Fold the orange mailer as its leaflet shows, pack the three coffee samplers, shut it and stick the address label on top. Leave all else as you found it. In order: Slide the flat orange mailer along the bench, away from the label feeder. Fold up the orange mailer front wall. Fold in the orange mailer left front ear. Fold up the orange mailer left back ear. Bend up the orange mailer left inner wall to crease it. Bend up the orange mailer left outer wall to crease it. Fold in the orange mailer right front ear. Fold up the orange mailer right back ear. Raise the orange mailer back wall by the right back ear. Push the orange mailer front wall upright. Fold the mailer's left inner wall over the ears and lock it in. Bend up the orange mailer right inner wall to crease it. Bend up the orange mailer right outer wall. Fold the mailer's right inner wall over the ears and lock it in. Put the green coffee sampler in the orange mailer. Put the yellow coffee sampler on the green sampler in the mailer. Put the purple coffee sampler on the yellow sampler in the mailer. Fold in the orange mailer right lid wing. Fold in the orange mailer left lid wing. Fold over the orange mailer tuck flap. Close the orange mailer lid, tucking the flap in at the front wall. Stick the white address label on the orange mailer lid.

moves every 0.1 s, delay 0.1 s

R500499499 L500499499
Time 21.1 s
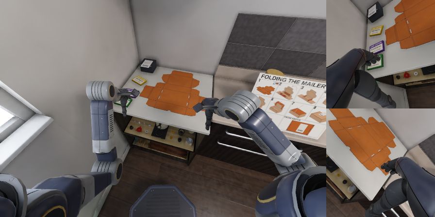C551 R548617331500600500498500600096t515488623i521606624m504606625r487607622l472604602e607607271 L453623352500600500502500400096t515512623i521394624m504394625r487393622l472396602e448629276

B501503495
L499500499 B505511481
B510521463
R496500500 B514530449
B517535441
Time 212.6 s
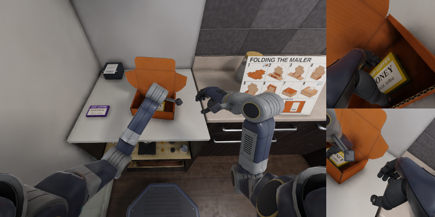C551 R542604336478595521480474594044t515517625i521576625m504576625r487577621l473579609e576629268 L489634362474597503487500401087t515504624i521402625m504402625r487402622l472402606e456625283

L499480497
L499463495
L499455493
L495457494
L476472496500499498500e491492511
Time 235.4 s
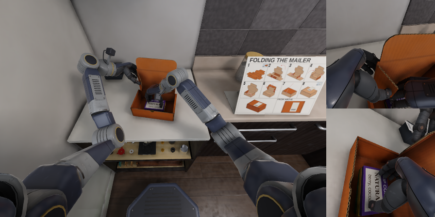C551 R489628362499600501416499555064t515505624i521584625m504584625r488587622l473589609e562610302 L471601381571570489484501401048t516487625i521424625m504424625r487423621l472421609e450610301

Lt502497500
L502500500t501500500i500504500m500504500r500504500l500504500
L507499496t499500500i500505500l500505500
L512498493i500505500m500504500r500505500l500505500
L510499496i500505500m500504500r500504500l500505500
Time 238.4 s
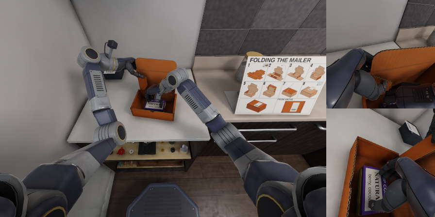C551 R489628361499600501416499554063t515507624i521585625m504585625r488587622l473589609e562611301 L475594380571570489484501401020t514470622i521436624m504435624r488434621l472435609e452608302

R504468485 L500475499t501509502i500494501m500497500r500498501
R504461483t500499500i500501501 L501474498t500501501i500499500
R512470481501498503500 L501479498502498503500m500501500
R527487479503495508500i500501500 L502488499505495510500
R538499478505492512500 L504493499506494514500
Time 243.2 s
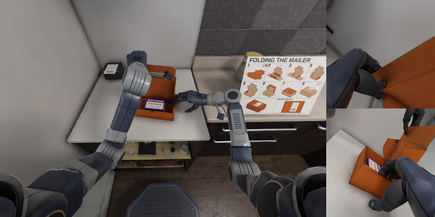C551 R525627352446583515420444521064t515507625i522585625m504588625r488587622l473589609e575628273 L477581373487576564506565424000t515463623i521450624m504446626r487439622l472449609e450622288

L500516503518500501500i499517491m501515492l500501500
Ri499500500m501484499 L499519506517499501500t506472486
R499509500498500497500 L500522508517499501500t506471485i499517492m502514494r501507498
L500524510517499501500
R498509500m501483498 L500526511516499501500
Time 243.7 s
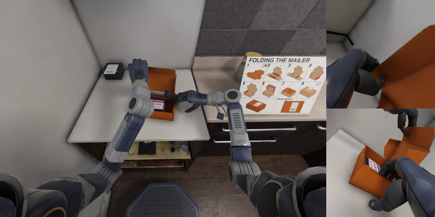C551 R525627353447583515420444521064t515507625i521585625m504588625r488587622l473589609e575628274 L477583374485548587504588452000t514458621i522448625m504444627r488438622l472450609e446632271

L501525512515500501500
L501523511514500501500
Ri500501500 L501523509512500502500
Rm501483498 L501522508511500502500
L501518507506500501500
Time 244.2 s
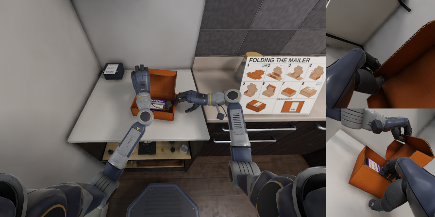C551 R525627353446583515420444521064t515507625i521586625m504587625r488587622l473589609e575628274 L478589378484518597501598482000t516455621i522443626m507442628r488441622l472453608e445635263

hold
Rm501483498 Lt503474485i497523489l503499500
hold
Rm500482498 Lt502479489i498519492m498513493r500502499l502500500
L500506501t501491497i500507498m499505498r500501500l501500500
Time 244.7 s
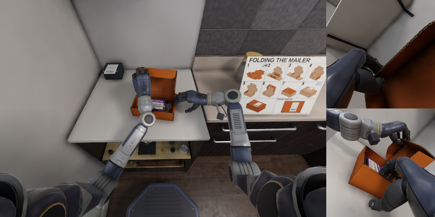C551 R525627353446583515420444521064t515507625i521586625m504587625r488587622l473589609e575628273 L478591379484510598501599490000t517456621i521443626m507443628r488443621l471452609e444635264

L501503498t500501500i500499500m501499500r500499500l500499500
L502499493t500501499i499498500m501498500r500497500l499498500
L502493487t500503500i499497500m501497500r500496500l500496500
L502488478t500504500i500497500m501497500r500496500l501496500
Ri501500500 L502485471499500500500t499513502i500489499m500489498r500494499l503481501
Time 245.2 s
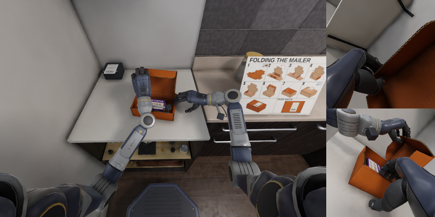C551 R525627353446583515420444521064t515507625i521586625m504587625r488587622l473589609e575628273 L478589375484512598501599488003t517458621i523440627m506440628r488440621l469450609e444635260

Rm501482499 L501483476493501500500t499522502i499484499m499488498r500482499l503474500
L500481487487502500500t499520502i499486499m498488498r500482499l501479500
Rm501482499 L502480491484503500500m498492499r500487500l501489500
L502480492483504500500i499498500r500499501l501495500
Ri499500500 L503481492483504500500
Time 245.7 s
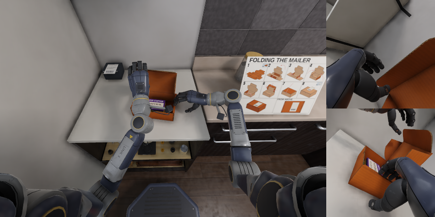C551 R525627353446583515420444521064t515507625i522586625m504587625r488587622l473589609e575628273 L479580364487528595501596472042t515481624i522423625m505425626r488420621l472423609e446636257

L504482492483504500500t500501501
L504482492482504500500
L504482493482504500500t500501500m499500500
L507482498483504500500
Rm500482498 L509483504483504500500e511465551
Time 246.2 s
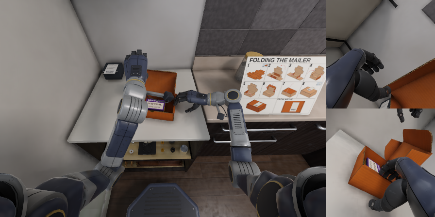C551 R525627353446583515420444521064t515507625i521587625m504587625r488587622l473589609e575628273 L481571359494558582498582442045t515483625i521423626m504423625r488422622l473420609e449629277

L511487512482504500500
L511491518482504500500
L511496522483504500500
L510501524483504500500
L508506525483503500500
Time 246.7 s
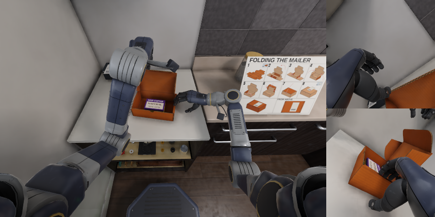C551 R525627353446583515420444521064t515507625i521587625m504587625r488587622l473589609e575628273 L487566366499581558492558419045t515484624i521423626m504423625r488422622l473420609e456610300

L506509524484503500500
L506512524484504500500
L506512523484504499500
L504510518487503499500
L502507512491502500500
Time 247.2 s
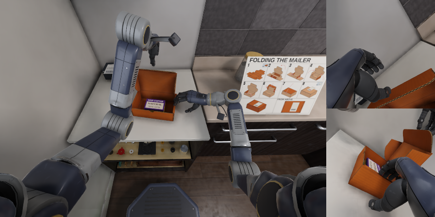C551 R525627352446583515420444521064t515507625i521587625m504587625r488587622l473589609e575628273 L492572378503596529486529405045t515484624i521423626m504423625r488422622l473420609e460596308

L501504506
L500501502
L500500500500500500500
hold
hold
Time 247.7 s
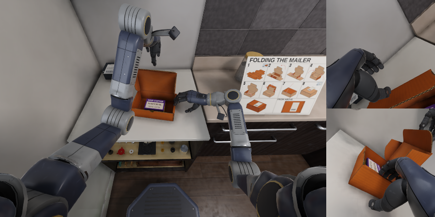C551 R525627352446583515420444521064t515507625i521587625m504587625r488587622l473589609e575628273 L492574381503598520484521404045t515484624i521423626m504423625r488422622l473420609e461593310

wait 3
L500501500
hold
L500500500
hold
hold
L498506493499500500500
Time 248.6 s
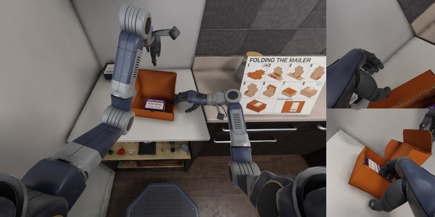C551 R525627352446583515420444521064t515507625i521587625m504587625r488587622l473589609e575628273 L493574381503598521484521404045t515484624i521423626m504423625r488422622l473420609e461593310

L497513486498499500500
L497516484498499500500
L497516484498500500500
L497518484
L497520486
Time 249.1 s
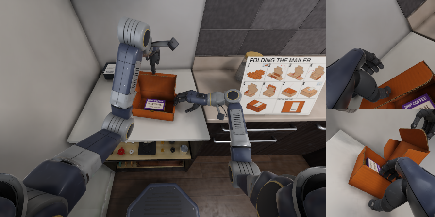C551 R525627352446583515420444521064t515507625i521587625m504587625r488587622l473589609e575628273 L491581374503598518484518403045t515483624i521423626m504423625r488422622l473420609e460599307

L498521490
L499522495
Rm500482497 L499519498t499501501
L499515498
L498517489
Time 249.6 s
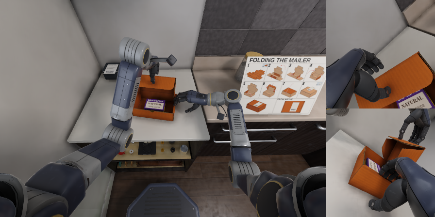C551 R525627353446583515420444521064t515507625i521587625m504586625r488587622l473589609e575628273 L491591370503598518484518403045t515483624i521423626m504423625r488422622l473420609e459608301

Rm501482498 L497521480t499500500
L496523477502500500500
L496523479504500500500
L497524481508500499500
L497525483511500498500
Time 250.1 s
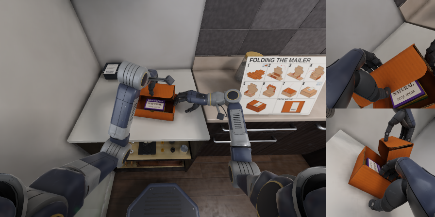C551 R525627353446583515420444521064t515507625i521587625m504586625r488587622l473589609e575628273 L489601359503597522484523404047t514485625i521423626m504422625r488422622l473420609e456619291

L497525485514500498500m501501500
L498524488515500498500t501497500
L499521490514500498500t501494499i500503499r499506500l500506500
L499519493512500498500t501490499i500504500m500502500
L499517495509500499500
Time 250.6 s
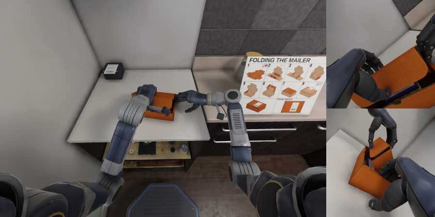C551 R525627353446583515420444521064t515507625i521587625m504586625r488587622l473589609e575628273 L488612353507588547486547413049t515486625i521422625m504422625r487424622l473424609e450634264

L499514495506500499500i500504500r500502499
L499508494498500500500t500492499m500502499
L499503492491500501500r501502499
L499499491489500502500t500495499r501502500
L498500489488500502500r500501500
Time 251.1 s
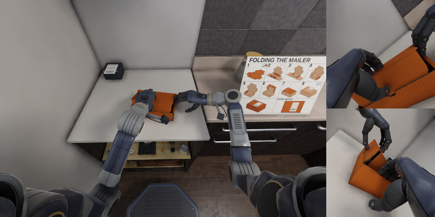C551 R525627353446583515420444521064t515507625i521587625m504587626r488587622l473589609e575628273 L487615349507588547486547413044t515479624i521421626m504420625r487424622l473426609e448637255

L498505487486500502500t500505501i500502500m500503500r500498500l500494500
L498510488486500502500t500505501i500502500m500503500
L499513492489500502500m500503500
L499514496491500501500
L500513499494500501500
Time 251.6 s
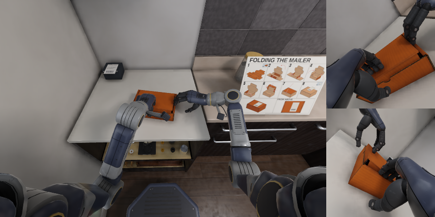C551 R525627353446583515420444521064t515507625i521587625m504587625r488587622l473589609e575628273 L487620343504596527485527405045t515483624i521423626m504422625r488422622l473421609e450635262

L500511501497500501500
L500509501m499502500
L500506500
L500506500
Li500499500
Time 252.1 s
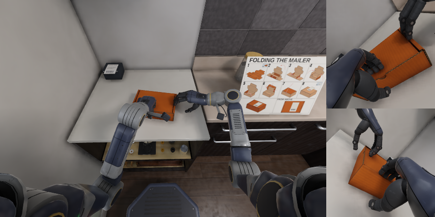C551 R525627353446583515420444521064t515507625i521587625m504587625r488587622l473589609e575628273 L487623343503597524484524404044t515483624i521424626m504424625r488422622l473421609e449635262

hold
hold
R499493497t500504500i500495500m500490500r500495500l500494500e506496504 L499489498498500500500t500495500i500505500m500505500r500505500l500508500
R499478497497500495500m500493500e510492510 L496474499499500500500l500510500
R500474503494503492500i500495500m500496500r500495500l500495500 L483473510505498500500t500495500i500505500m501505500r500505500l500504500
R500477509491506489500t500504500i500495500m500496500r500495500l500495500 L469482520509496500500t500495500i500505500m500504500r500505500l500503500
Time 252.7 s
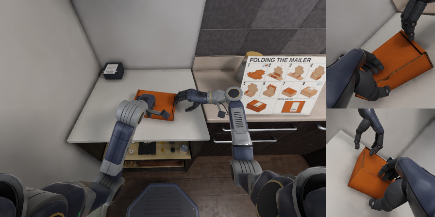C551 R525622352449585514418447522055t515510625i521583625m504577625r488583622l473583609e577627274 L486618343503597523484523404037t515480625i521427625m504428625r488426622l472427609e450634265

R500480512490507487500t500504500i500495500r500495500l500495500 L462488526511496500500t500496500m500504500r500505500
R500481513490507487500t500504500i500495500m500496500r500495500l500495500 L461491529511496500500t500497499m500501500
R501482514490507487500t500504500i500495500m500496501r500495500l500495500 L462494530512496500500t501486496i500507498m500504499
R501483513490507487500t500505500i500495500m500496501r500495500l500495500 L463496530512496500500t500496499i500503499m500501500
R501486510492506490500t500505500i500495500m500495500r500495500l500495500 L464499530512495500500t501490498i500505499m500503499
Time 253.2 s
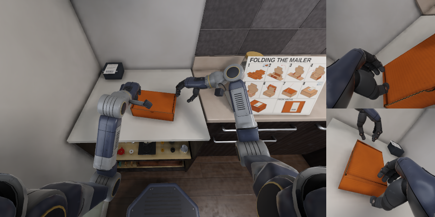C551 R526612358471596501413473540044t515515625i521576625m504572625r488576622l473576609e582614290 L467611358501591541491541409024t515472623i521434625m504432625r488432622l472430609e447634265

R500491507495504494500t500505500i500495500m500494500r500495500l499495500 L464501531512495500500t499506502i500497501m500499501
R500495503498502497500t500505500i500495500m500494500r500495500l500495500 L464503531512496500500
Rt500505500i500495500m500495500r500495500l500495500 L465505532512496500500
Rt500506500i500495500m500494500r500495500l500495500 L466505532512495500500
Rt500506500i500495500m500494500r500495500l500495500 L466505533512495500500
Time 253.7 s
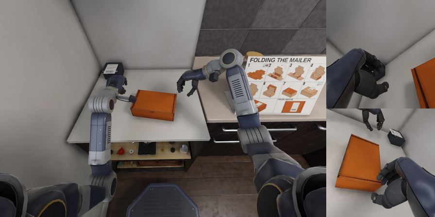C551 R527608361481598494413486548028t515523625i521568625m504564626r488568622l473568609e583606297 L447612376497580560498560420024t515472624i521434625m504433625r488432622l472430609e444634264

Rt500506500i500495500m500494500r500495500l500495500 L465505533512496500500
Rt500506500i500495500m500494500r500495500l500495500 L466505533512496500500
Rt500506500i500495500m500494500r500495500l500495500 L466505533512496500500
Rt500506500i500495500m500494500r500495500l500495500 L466505533512496501500
Rt500506500i500495500r500495500l500495500 L466505533512495500500
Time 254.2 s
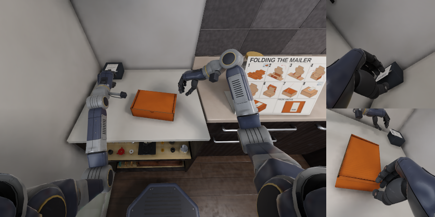C551 R527608361481598494413486548010t515532625i521560626m504554626r488560622l473560609e583606297 L427614396491566575504575435025t515473624i521433625m504433625r488432622l472430609e440632269

Rt500506500i500494500r500495500l500495500 L468505532512496500500
Rt499506500i500494500r500495500l500496500 L475504525510497500500
Rt499506500i500495500r500496500l500497500 L481503516506497500500
Rt500506498i500496499m500499499 L492500508503499500500
Rt502514495i500492497m500497498
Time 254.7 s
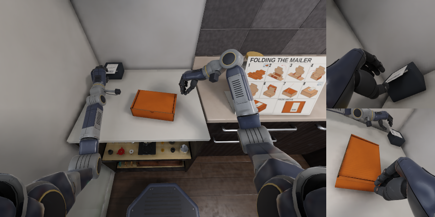C551 R527608361481598494413486548000t515540625i521552626m504550626r488552622l472554609e583606296 L411617411485551585508586450025t515473624i521433625m504433625r488432622l472430609e429625278

Ri500492497
Rt501511496
Rt500503499i499497499m500499500
Rt500502499i499498499m501500500
R501500498t500502499 L501499498
Rm500499500
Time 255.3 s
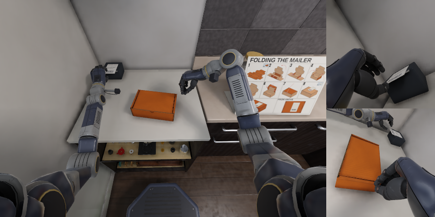C551 R527608361481598494413486548000t515542624i521552626m504550625r488551622l473553609e583606296 L411616412485550585508586450025t515473624i521433625m504433625r488432622l472430609e428624279

Ri500497499
Rm500499499
hold
Rt501504499
L500502503
L499508509
L499512513
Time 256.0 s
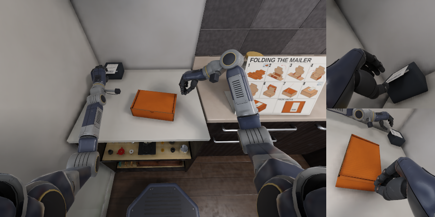C551 R527608361481598494413486548000t515542624i521552626m504550625r488551622l473553609e583607296 L411617413485550585508586450025t515473624i521433625m504433625r488432622l472430609e427624279

L499512514501500500500
L499509513
L499504509
L500501508
L500500511
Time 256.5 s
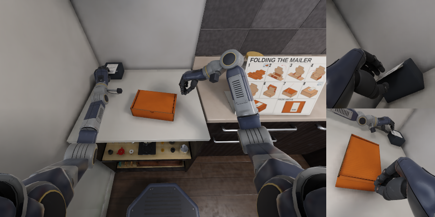C551 R527608361481598494413486548000t515542624i521552626m504550625r488551622l473553609e583607296 L410622420485549586508587451025t515473624i521433625m504433625r488432622l472430609e425619286

L500500511
L500500508
L500500504
L500499501
hold
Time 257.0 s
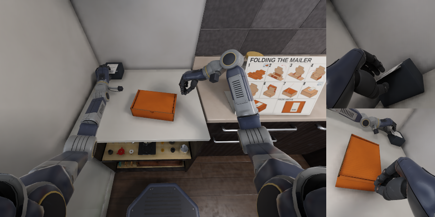C551 R527608361481598494413486548000t515542624i521552626m504550625r488551622l473553609e583607296 L410623425485550586508587451025t515473624i521433625m504433625r488432622l472430609e425614291

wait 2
Lt500495500i500504500m500505500r500505500l500505500
hold
Lt500495500i500504500m500506500r500505500l500506500
Lt500496500i500504500m500506500r500505500l500506500
Lt500496500i500504500m500506500r500505500l500506500
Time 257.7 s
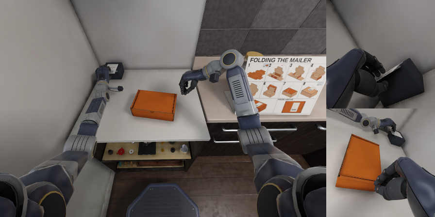C551 R527608361481598494413486548000t515542624i521552626m504550625r488551622l473553609e583607296 L410623425485550586508587451016t515468624i521437625m504438626r488437622l472435610e425613291

Lt500496500i500505500m500506500r500505500l500506500
Lt500496500i500505500m500501499r500505500l500506500
Lt500496500i500505500m500500499r500505500l501506500
Lt500496500i500505500r500506500
Lt500496500i501500500
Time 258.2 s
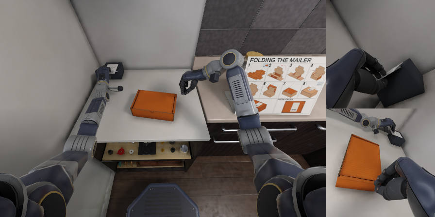C551 R527608361481598494413486548000t515542624i521552626m504550625r488551622l473553609e583607296 L410623425485549586508587451005t515463624i521443626m504442625r488445622l472445610e425613292

Lt500495500i500499499r500500499
Lt501492497i500506498m500502499r500503499l500501500
Lt503479491i499515495m501506498r501505498
Lt505468483i498523491m501510496r501507497
Lt505467481i498523489m501510495r501509496
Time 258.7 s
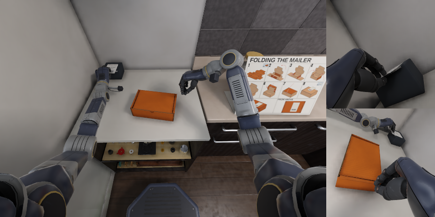C551 R527608361481598494413486548000t515542624i521552626m504550625r488551622l473553609e583607296 L410622425485549586508587452000t515458624i521444626m504443625r487446623l473447610e425613292

Li497523489r501508496l500501500
hold
Lm500509496
hold
hold
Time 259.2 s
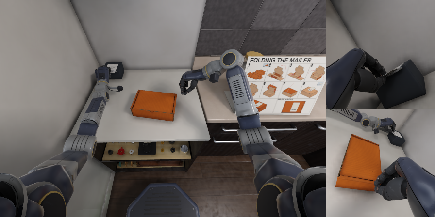C551 R527608361481598494413486548000t515542624i521552626m504550625r488551622l473553609e583607296 L410622425485549586508587452000t515456623i522446626m505445624r487446622l473448610e425613292

hold
hold
hold
hold
L501502495
L501499488
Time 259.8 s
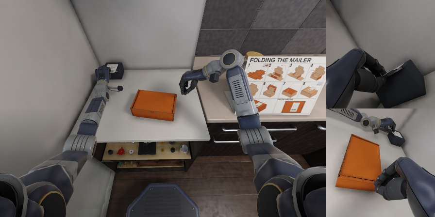C551 R527608361481598494413486548000t515542624i521552626m504550625r488551622l473553609e583607296 L410622425485549586507587452000t515456623i522446626m504445625r487446622l473449610e425613292

L501496481
R501498497 L501493476t505468481r501506498
L500488476
L501482477
L501479481t505471484m500510495r501503499
